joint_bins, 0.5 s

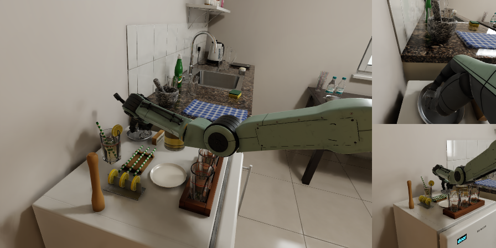R joints 15 56 39 -41 -74 109, 842 -340 34, 47 -17 -87, -34 -94 0, 8, tips 19 36 148, 21 74 150, 8 52 80, -13 50 71. Torso joints 557. Camera 407 459 527, 22 -87 -45, -95 -29 9

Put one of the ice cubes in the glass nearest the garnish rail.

128 128 138 130 120 121 0 128 128 128 128 128 128 128 130 126 127 129 126 128
